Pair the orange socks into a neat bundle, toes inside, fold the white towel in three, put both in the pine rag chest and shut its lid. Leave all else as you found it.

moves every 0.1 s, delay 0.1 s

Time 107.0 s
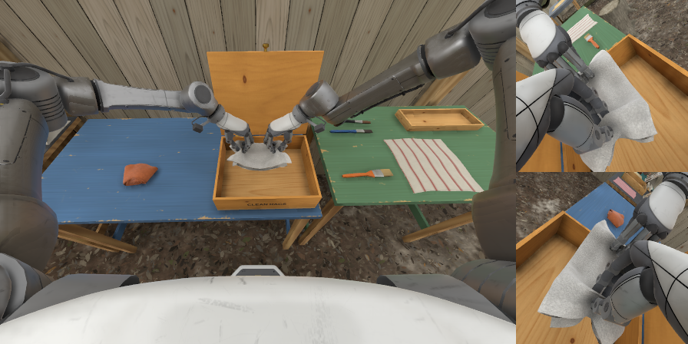C556 R518629367499600499400499500006t517543633i525564635m506566634r489561631e595522328 L482629367500600500400500500008t517457633i525433635m506432635r489437631e390550325 E500555

Rt501516494 Lt501484493
Rt501516494 Lt501484493
Rt501516493 Lt501484493
R503501503t501516493 L504501502t501484493
R509504510500499500500t501516493 L509504508500499500500t501484494
R514511517t501516493 L514511515t501484494
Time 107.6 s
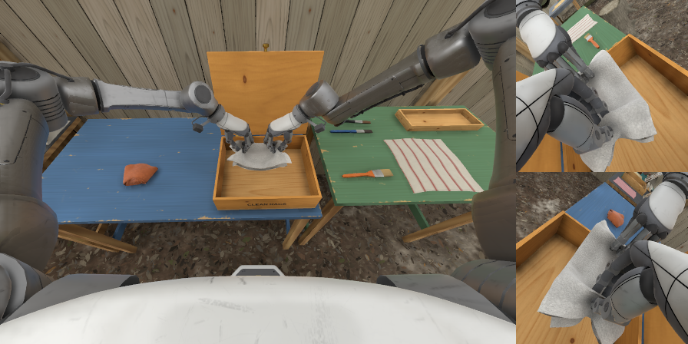C556 R519630368500600500400500500006t517543633i525564635m506566634r489561631e595524329 L483629368500600500400500500008t517457633i525433635m506432635r489437631e392551326 E500555

R517519521501499500500t501516494 L517520520501499501500t501484494
R514530518501499499500t501516494 L515530517501499501500t501484493
R508539512t501516494 L509539511t501484493
R502544506t501516493 L502544506t501484493
R499544504t501516493 L499545504t501484493
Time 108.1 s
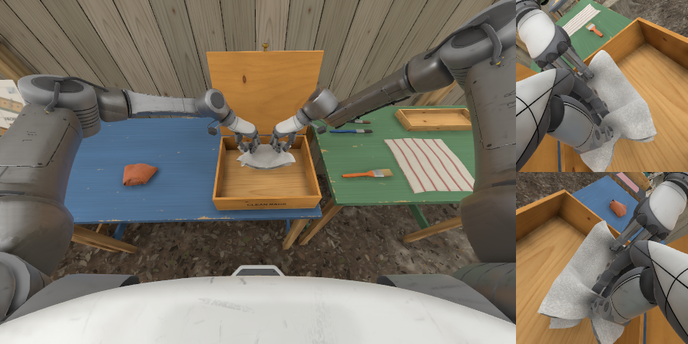C556 R525644377500600500400500498006t517543633i525564635m506566634r489561631e593538332 L489644376499600499400499498008t517457633i525433635m506432635r489437631e401564330 E500555

R499540506t501516493 L499541506t501484493
R499534510t501516493 L499534510t501484493
R500527510t501516494 L500527510t501484494
R500523507t501516494 L500523506t501484494
R500517502t501516494 L500517502t501484494
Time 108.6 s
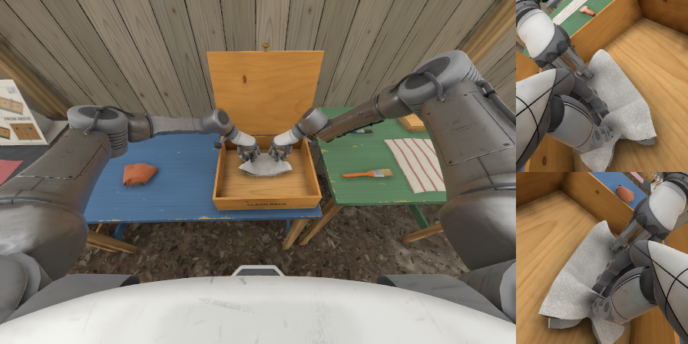C556 R525663381500600500400500498006t517543633i525564635m506566634r489561631e589555334 L489663380500600500400500498008t517457633i525434635m506432635r489437631e408578329 E500555

R500512499t501516493 L499512500t501484493
R501507499t501513495i499491497m500496499r500501500 L499507499t501487495i499509497m500504499r500499500
Rt499499499i500501499m500504500r500509501 Lt499501499i499500499m500497500r500492500
R502502499t497483501i500513501m500512501r500517500 L498502499t497516501i500490500m500490500r500489500
R503502499t496478502i500516501m500514501r500514500 L497502499t496521501i500486500m500488500r500485500
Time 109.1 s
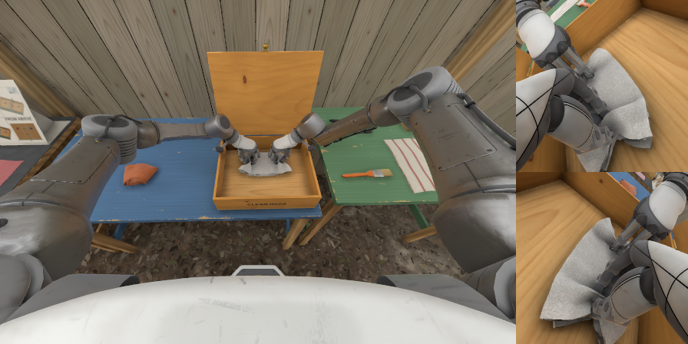C555 R525667382500600500400500498006t517543633i525564635m506566634r489563631e588558335 L489667382500600500400500498009t517458633i525433635m506432635r489435631e409580330 E500555

R503501499t496477502i500516501m500513501r500511500 L497501499t496522501i500486500m500488501r500488500
R503501499t497482501i500512500m500510501r500506500 L497501498t497517500i500489500m500491501
R503501499t498486500i500509500r500504500 L497501498t498512500i500492500m500494501
R503501499m500505501 L497501498t499508500i500495501
R503500499 L497500498t500501501i500496501m500497501r500501500
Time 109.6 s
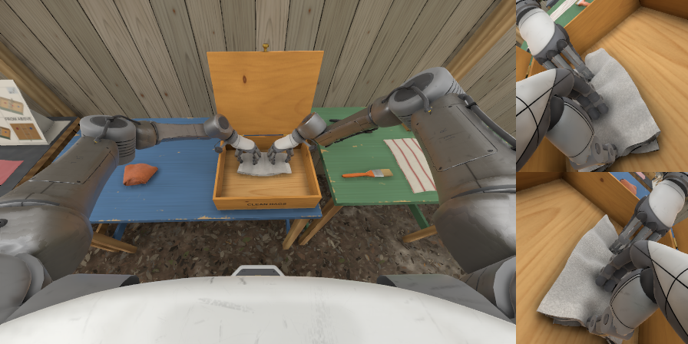C556 R526667382500600500400500498049t513517634i525582635m506582635r489580631e589558334 L487667381500600500400500498048t513482633i525418635m506418635r489419631e408581329 E500555

R503500499t501508499i500499500m500501500r500498500 L496500498t501488500i500503500m500501500r500504500
R503500499t502519498i500493499m500496499r500497500 Lt502478497i500509499m500505499
R503500499500500500500t502526496i499488498m500493498 L497501499t502474495i499513498m500507499r500502500
R504500499t502522496i499488498m500493499 L497500499t501483496m500506499r500501500
R504500499t500512498m500495500r500497500 L496500499t499495499m500504500r500503500
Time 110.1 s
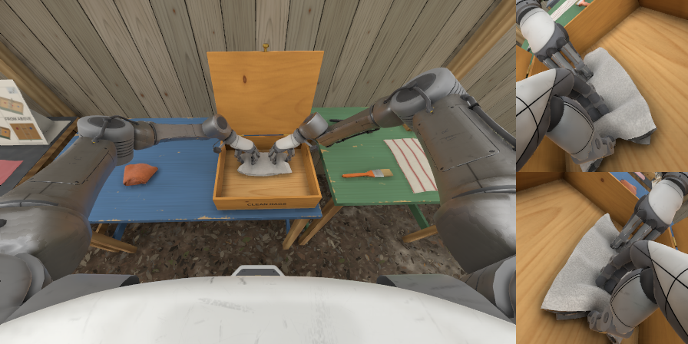C556 R528667382500600500400500498034t515530632i524579634m506581634r489578631e590558334 L486667381500600500400500498028t516466632i524423634m506421634r489422631e407581328 E500555

R503500499t499501500i500497500r500496500 L496500498t498503501i500503500r500505500
R503500499t498496502i500498501m500497501r500495500 L496500498t498505502i501501501m500502501
R503500499t498495502r500496500 L496500498t498505502r500503500
R503500499t498495501i500499500r500497500 Lt499504501i500501500r500502500
R503495499t499497501i501498500m500497500r500497500 L497496499t499503501i500502500r500503500
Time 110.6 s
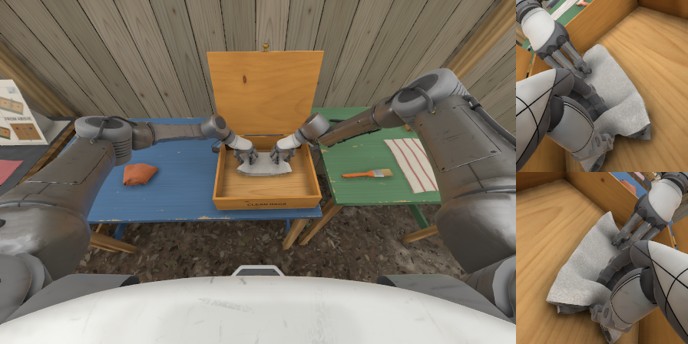C556 R529667382499600500400499498025t516535633i524575635m506577635r489573631e591558333 L485667381500600500400500498027t516466633i525423635m506423635r489426631e406580328 E500555

R503487499t499497501i501499500 L497487499
R503475499 L497475499t499502501i500502500
R502463498r500499500 L497462498
R502459498m500499500r500499500 L497460498t499505500i500499500m500499500r500494500
R502466498t499494500i500503500m500502500r500507500 L498466498t499508500i500495500m500496500r500491500
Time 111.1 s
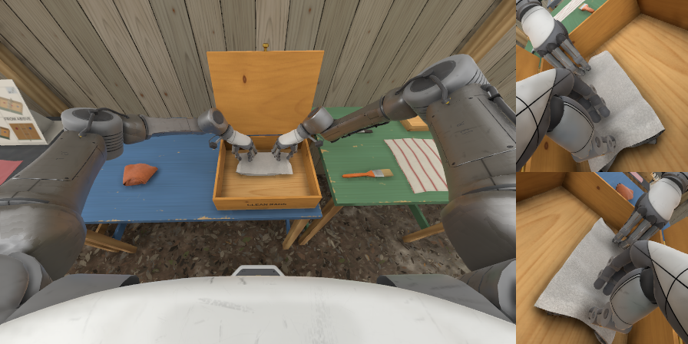C556 R530656382500600501400500498027t515531634i525574635m506574635r489570631e594547332 L483656381499600501400499498029t515470634i525425635m506425635r489429631e401570328 E500555

R501479499t498491500i500506500m500506500r500509500e502492499 L499479499t499508500i500494500m500495500r500491500
Rt499491500r500510500 L500490500i500496500
Rm500504500
R500499499 Lr500499500
hold
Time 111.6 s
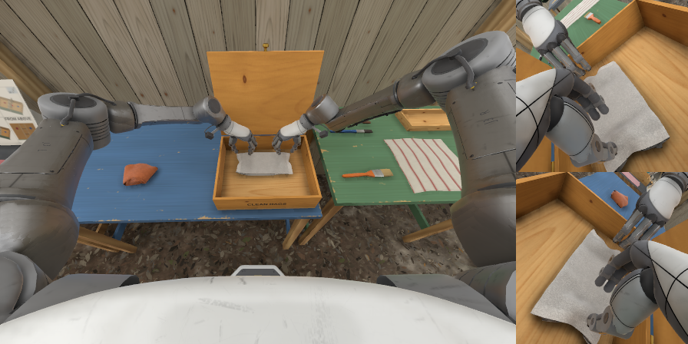C556 R531649382500600500400500498042t514521634i525580635m506580635r489581632e595544331 L483649381499600500400499498043t514479634i525420635m506420635r489419631e400567329 E500555

R499497497500501500500t500502500r500498500 L499498497t499503500i500497500m500497500r500497500
R499495496500504500500t501507499i500498500m500498499 L498496497t499507500i500493500m500493500r500493500
R497492495500508500500t500501500i500499500m500499500 L495491498t498509500i500490500m500490500r500490500
R496488492500513500500t500502500m500499500 L493487497t498511500i500489500m500489500r500489500
R494484490500517500500t500507499i499496500m500498500 L491483496t498511500i500489500m500489500r500489500
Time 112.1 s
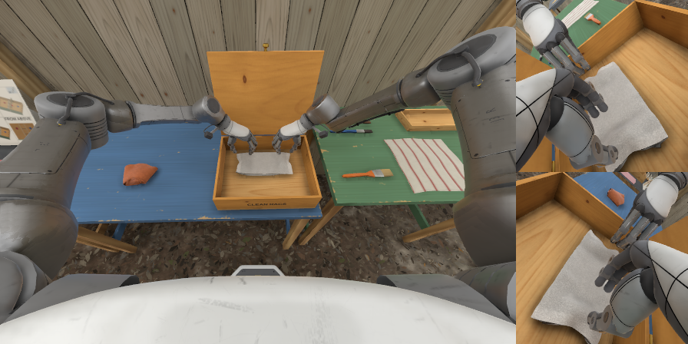C556 R530647381500600500400500504038t514525633i525579635m506579635r489579632e597542331 L482647380499600500400499498056t513485634i525413635m506413635r489412631e399566328 E500555

R494482489500519500500t500501500i500500501m500499500 L490481495t498511500i500490500m500489500r500490500
R493482488500520500500t499497500 L490480495t498511500i500490500m500489500r500490500
R493482489500520500500i500502500 L490482495t498511500i500489500m500489500r500489500
R493482489500520500500 L490482496t498511499i500489500m500489500r500490500
R493482489500519500500 L489481496i500495500m500492500r500492500
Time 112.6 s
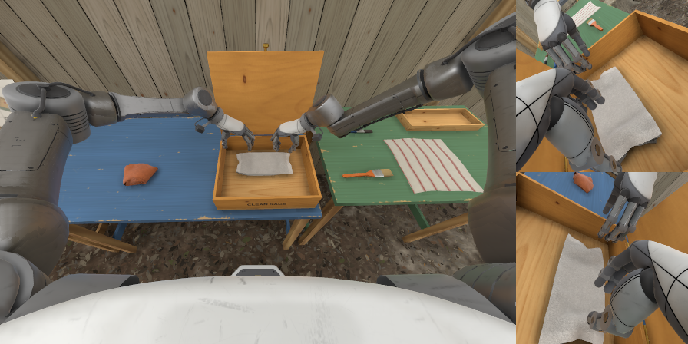C556 R527639376500600500407500536038t514524634i525579636m506578635r489579632e602532327 L477639379500600501400500498091t510503634i525395636m506395635r489395632e393559326 E500555

R494482489500519500500 L490481496i500496499
R494482488501519500500 L490481495
R493482489501519500500 L488482495
R493481491500518500500 L486483495
R492476497500515500500 L479488494
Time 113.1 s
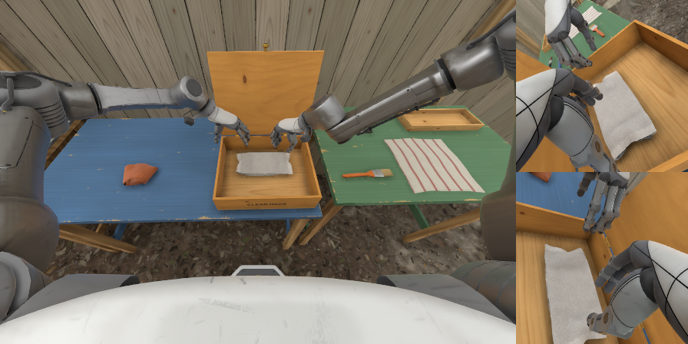C556 R523630371500600500425500566039t514523634i525579635m506578635r489579632e603523324 L472629377500600500400500498104t509510633i525387635m506388635r489387632e388553323 E500555

R490469504501512500500 L469494493500501500500
R489463511501508500500 L457501492500502500500
R488459516501504500500 L449505490499503500500
R487457519502502500500 L445508489
R487455521502502500500 L444508490500502500500
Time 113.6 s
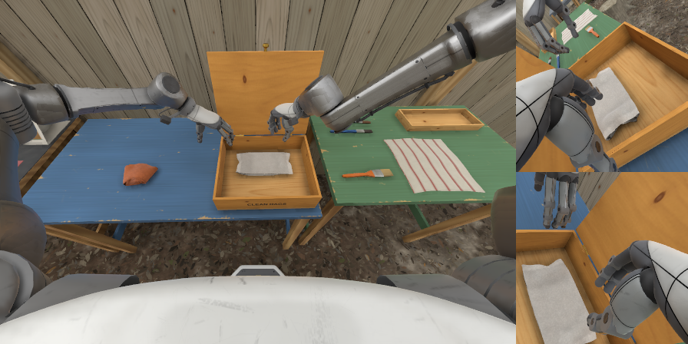C556 R518612376499600501439499579040t514523634i525579635m506578635r489579632e594505321 L451628373500600500400500501104t509510633i525387634m506387635r489387632e374552312 E500555

R488455520502502500500e465460491 L444508490500503500500
R489455520502502500500e462461489 L445508490500503500500
R489456520502502499500e465467489 L446508490500503501500
R489456520502503500500e466471488 L446508490
R489456520502503500500e462472487 L446508490500502501500
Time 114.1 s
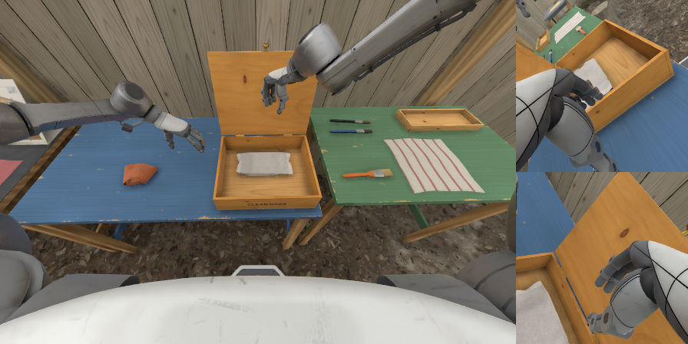C556 R512590387500600504442496581040t514523634i525579635m506578635r489579632e579486315 L423633369500600501400500506104t509510633i525387634m506387635r489387632e363554300 E500555

R489457520e451470484 L445508490500503500500
R490461517501502500500 L452507491
R492470513502502500500e460484488 L465505493499502501500
R495479509e498501501 L476503495
R498484506500501499500e520512510 L481502496500501501500
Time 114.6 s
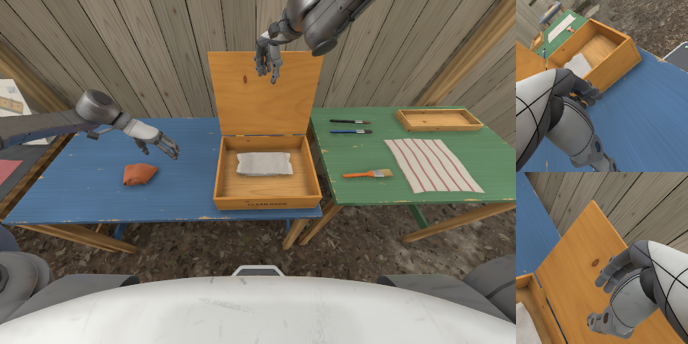C555 R507571397499600507445494583040t514523634i525579635m506578635r489579632e563476308 L400637365501600500400501510104t509510633i525387634m506387635r489387632e360555294 E500555

R501483508501502499500e520512510 L481502496
R497477511501502500500e512511509 L472504494500501501500
R491467515501502500500e506511510 L458506491500502500500
R489467520501502500500 L451510490500502500500
R491474525 L454514492500502500500
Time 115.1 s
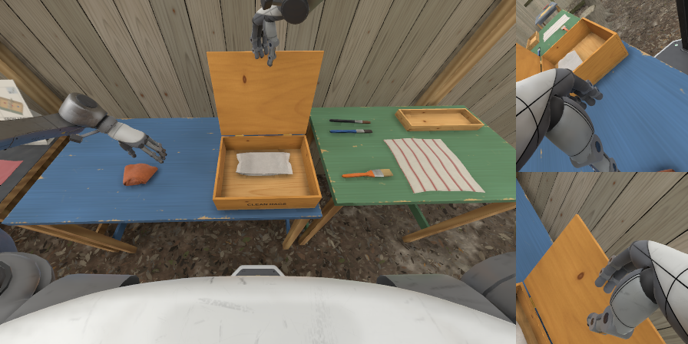C556 R504561402500600507447494585040t514523634i525579635m506578635r489579632e568479311 L385639363500600500401500512104t509510633i525387634m506387635r489387632e357556291 E500555

R497486531501501500500 L463518494
R501495536 L471520494
R502500536 L475520495
R501501534e482532524 L476520494
R500500527e481527519 L479517495
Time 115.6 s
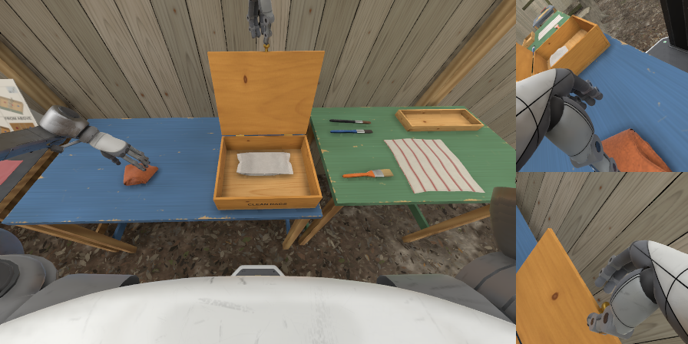C556 R501554418500600508448493585040t514523634i525579635m506578635r489579632e567491321 L366648360501600500401501513104t509510633i525387634m506387635r489387632e359564291 E500555

R499500518 L485512495
R500499509 L493505497
L499501497
hold
R502499498 L502498498500500501500
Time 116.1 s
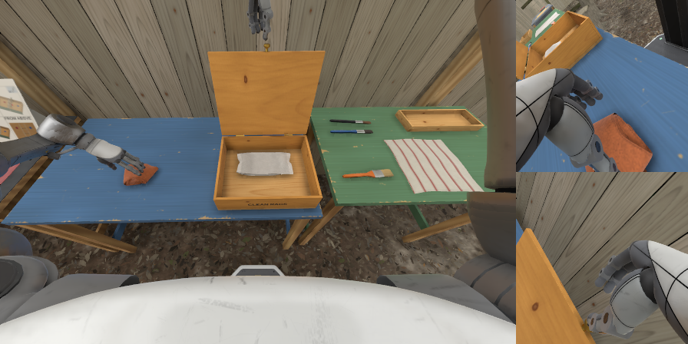C556 R501555428500600508448493585040t514523634i525579635m506578635r489579632e562499326 L360654358501600500401501513104t509510633i525387634m506387635r489387632e361570292 E500555

hold
L501499499
L501503499
L501508499
L502515499
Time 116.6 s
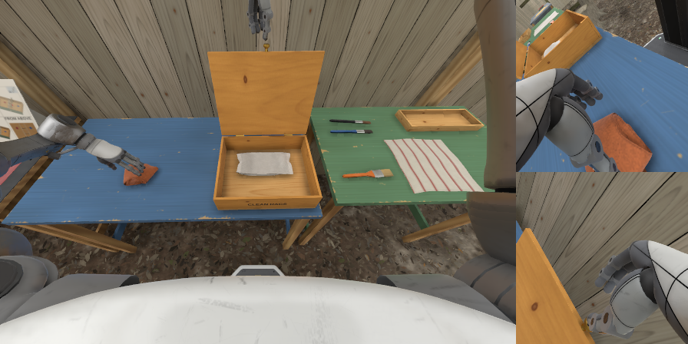C556 R501555428500600509448493585040t514523634i525579635m506578635r489579632e562499326 L359655359500600500401500513104t509510633i525387634m506387635r489387632e362571293 E500555

L502521499
L502523500
L501521499
L501519499
L501516499
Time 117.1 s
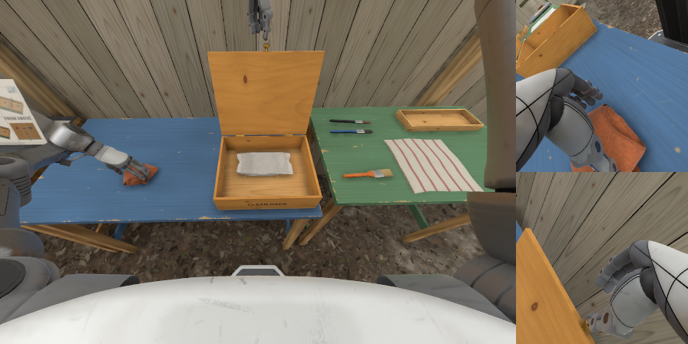C556 R501555428500600509448493585040t514523634i525579635m506578635r489579632e562499326 L359666359500600500401500513104t509510633i525387634m506387635r489387632e367581297 E500555

L502513498
L502509498
L502505498
L502501498
hold
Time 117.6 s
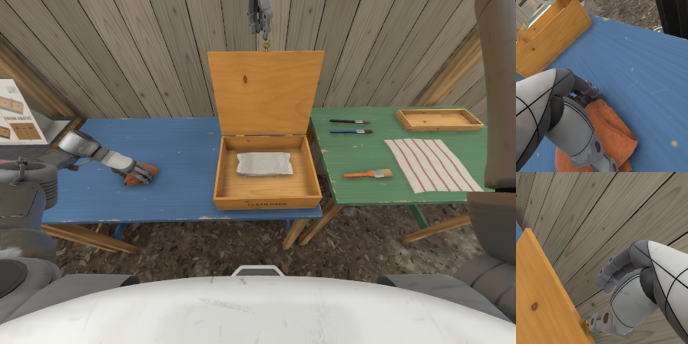C556 R501555428500600509448493585040t514523634i525579635m506578635r489579632e562499326 L359672359500600500401500513104t509510633i525387634m506387635r489387632e371587299 E500555

Lt500498501i500502501m500501500
Lt501495501i500507501m500504500r500504500
Lt501491501i500511501m500508500r500507500
Lt502490500i500512500m500511500r500510500
Li500510499m500511500r500511500
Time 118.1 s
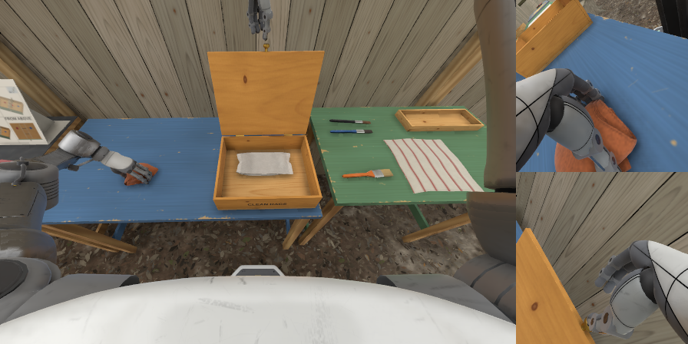C556 R501555428500600509448493585040t514523634i525579635m506578635r489579632e562499326 L359672359500600500401500513095t509506634i525396636m506392635r489392631e371587299 E500555

Li500510500m500511501r500511500
Lt501495499i500510500m500511500r500511500
L502499497t501493500i500506500m500512500r500511500
Lt501491500i500505500m500512500r500510500
Lt502489500i500504500m500505500r500505500
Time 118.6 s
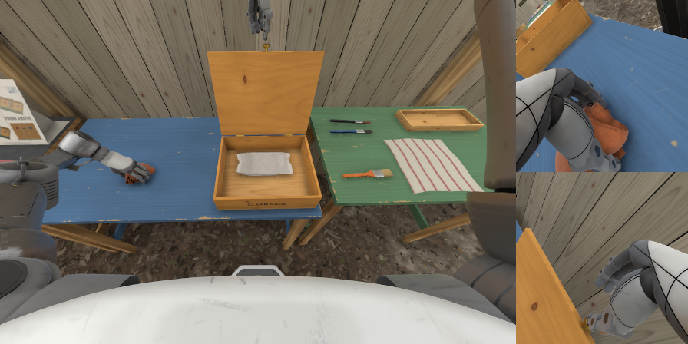C556 R501555428500600509448493585040t514523634i525579635m506578635r489579632e561499326 L359672359500600500401500513067t511494634i525411635m506410635r489410631e371587299 E500555

Lt501495500m500505500r500503500
Lt501495500
Lm500501500r500503500
Lt501490500i500506500m500502500r500506500
Lt501484498i500510499m500504499
Lt501483498i499512499m500506499r500505500
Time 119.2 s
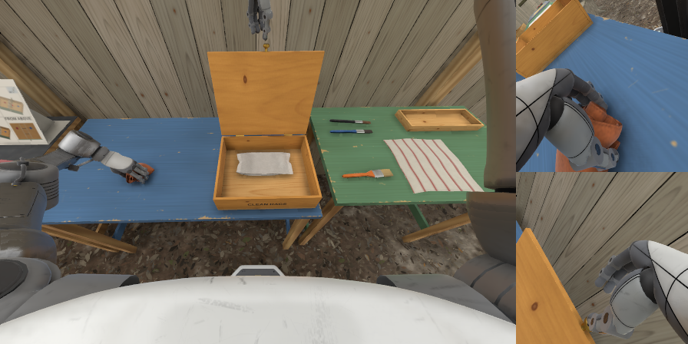C556 R501555428500600509448493585040t514523634i525579635m506578635r489579632e561499326 L359672359500600500401500513056t513485634i525413635m506413635r489415632e371587299 E500555

Lt500489499m500506500r500506500
Lt499497500i500505500m500505500r500507500
Lt499501501m500504500r500507500
Lm500503500r500506500
Lt499502500r500505500
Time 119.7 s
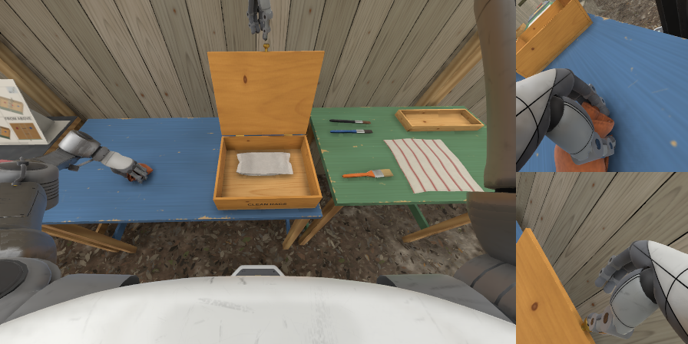C556 R501555428500600509448493585040t514523634i525579635m506578635r489579632e561499326 L359672359500600500401500513032t515471633i524425635m506421634r489423632e371587299 E500555

Lt499502500m500502500
Lr500503499
Lt499502501m500501501
hold
Li500500501
Lr500502500
Li500501500m500501500
Lt500499500
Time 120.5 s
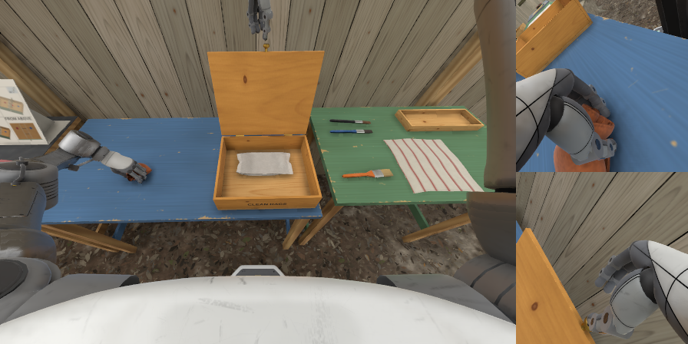C556 R501555428500600509448493585040t514523634i525579635m506578635r489579632e561499326 L359672359500600500401500513033t514475634i525426635m506424635r489429631e371587299 E500555

Lt500499500r500502500
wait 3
L502495498
L502488498
L502477498
L502467497
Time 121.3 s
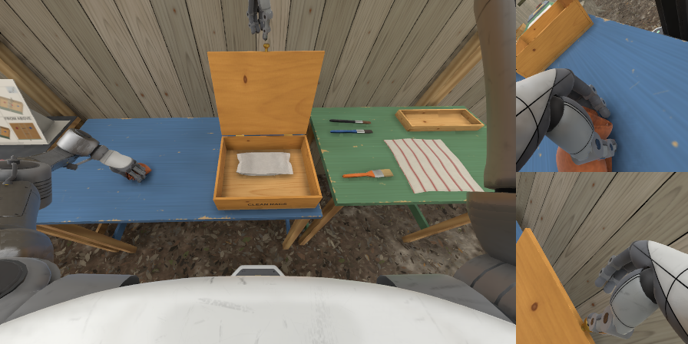C556 R501555428500600509448493585040t514523634i525579635m506578635r489579632e562499326 L359669359500600500401500514033t514475634i525427635m506425635r489430632e370585298 E500555

L502462497
L502461498
L502466498m500501500
L501473499
L501484498t499503500i500495500m500496500r500491500
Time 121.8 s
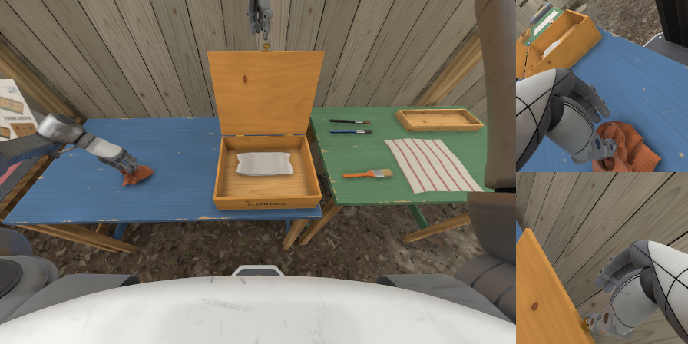C556 R501555428500600509448493585040t514523634i525579635m506578635r489579632e562499326 L359651359500600500401500513032t514474634i525427635m506426635r489431631e360568292 E500555

Lt499507500i500491500m500492500r500487500
Lt498509500i500489500m500489500r500490500
L501498499m500493500r500491500
Lr500494500
hold
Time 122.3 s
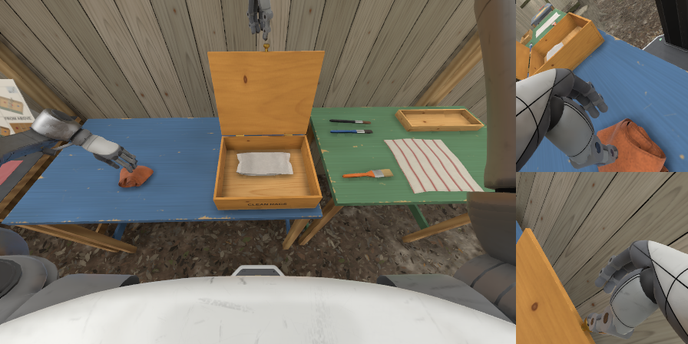C556 R501555428500600509448493585040t514523634i525579635m506578635r489579632e562499326 L359650359500600500401500513052t513483634i525415635m506415635r489417631e360567292 E500555

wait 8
Li500499500
Lt499508501i501488499m500495500r500499500
Lt496525499i501469493m500481497r500489499
Lt494540492i500458487m500462490r500467492
Lt494545481i499457479m500452479r500457486
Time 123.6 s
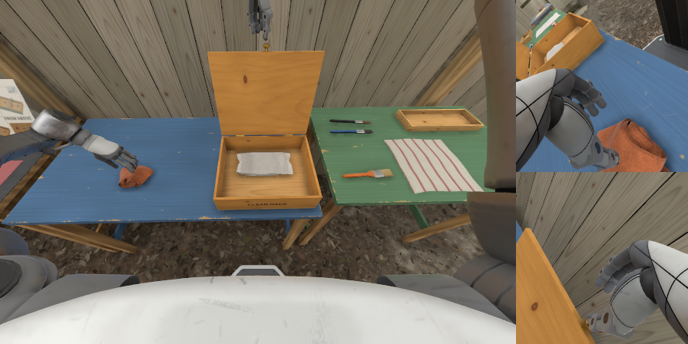C556 R501555428500600509448493585040t514523634i525579635m506578635r489579632e562499326 L359650359500600500401500513086t510500635i526393632m506402634r489407631e360567292 E500555

Lt497530484m500466483r500461483
Lt499517487m500483489r500474483
Li500496496m500493494
hold
hold
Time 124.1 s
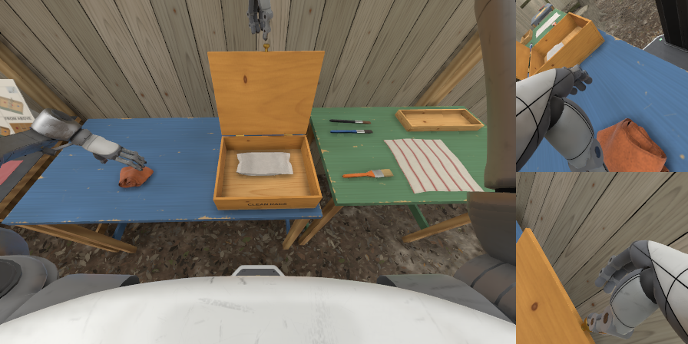C556 R501555428500600509448493585040t514523634i525579635m506578635r489579632e562499326 L359650359500600500401500513104t506539615i525358612m506359614r489358609e360567292 E500555

L501501499t500499500i500503503m500502503r500502502
L500505499t500496502i500506506m500507507r500505506
L498509500500499500500t501492506i500509509m500510510r500509509
L497511500t500494506i500510509m500505505r500510510
L498512500500499500500t500496505i500505504m500505504r500505504
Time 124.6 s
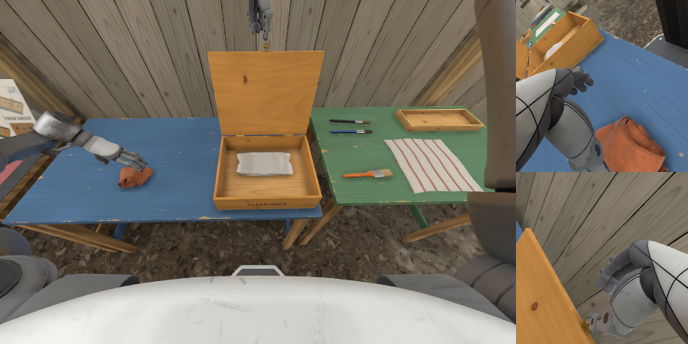C556 R501555428500600509448493585040t514523634i525579635m506578635r489579632e562499326 L358652359500600500401500513104t506535617i525363618m506364619r489362614e361569293 E500555

L498512500t500497504i500504503m500504503r500504503
L498512501501498501500t500497503i500501501m500501501
L497511501t499494503i500504502m500501500
L498509500t500498501i500501501m500501501
L499506499500500500500t499498500i500502501m500502501
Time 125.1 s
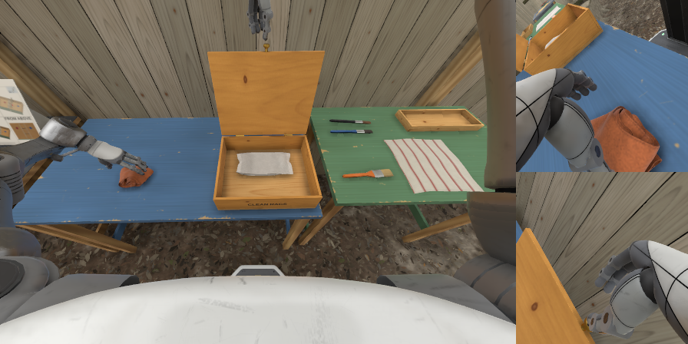C556 R501555428500600509448493585040t514523634i525579635m506578635r489579632e562499326 L356659361500600500401500510104t507527625i524372624m506369623r489370620e366577297 E500555

L501503499t499494503i500504502m500503502
Lt500502499i500499499m500500501
hold
hold
Lm500500499
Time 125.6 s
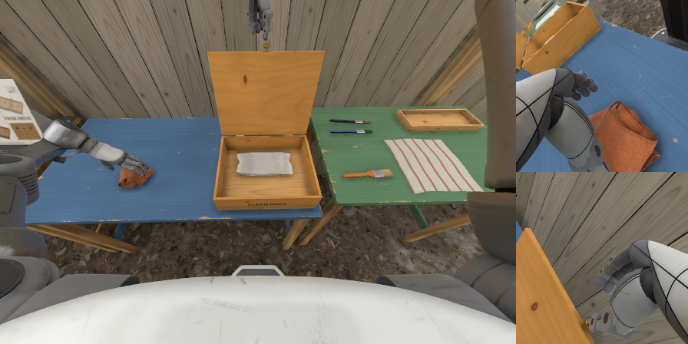C556 R501555428500600509448493585040t514523634i525579635m506578635r489579632e562499326 L356661361500600500401500510104t507527625i524371624m506370625r489370620e367579298 E500555

hold
L502497497
L503497497
hold
hold
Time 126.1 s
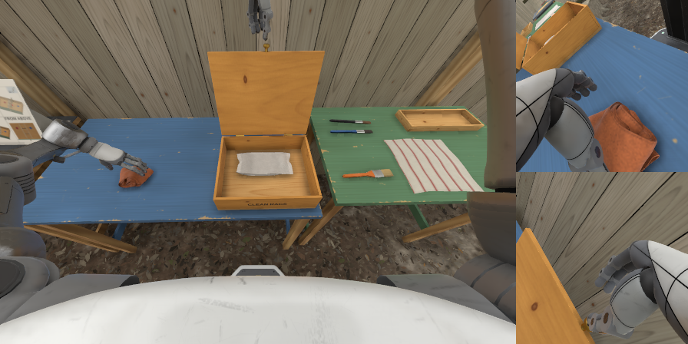C556 R501555428500600509448493585040t514523634i525579635m506578635r489579632e562499326 L356661361500600500401500510104t507528625i524371623m506370624r489370620e366579297 E500555

hold
L502503498
L502509498
L501517498
L501520497500499500500e527533516
L502517496e526530513
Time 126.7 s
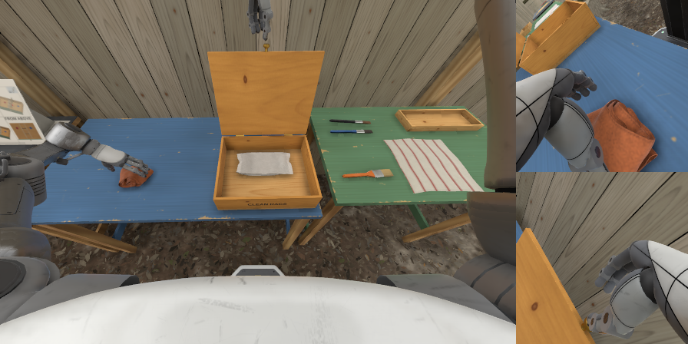C556 R501555428500600509448493585040t514523634i525579635m506578635r489579632e562499326 L356665361500600500401500510104t507528625i524371623m506370624r489370620e370583299 E500555

L503509498e520521508
L506504500501501501500e509508505
L504504498e499496502
L502506495e496492501
L499506494500499501500t500499501m500501501r500501501e498493502
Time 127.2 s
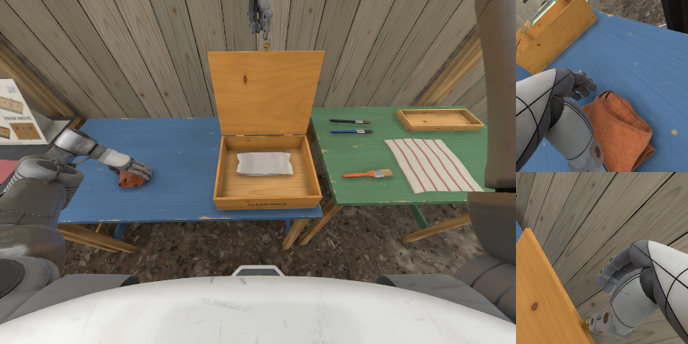C556 R501555428500600509448493585040t514523634i525579635m506578635r489579632e562499326 L356671362501600500401501511104t507528625i524371623m506370624r489370620e376591303 E500555

Lt501494501i500504503m500504503r500504504e499492504
L502498496t501491503i500507506m500508506r500508506
Lt501490503i500510507m500510507r500510507
L502495496i500511507m500511507r500511507e502508498
L502494496t501495502i500511507m500511506r500511505e501508498
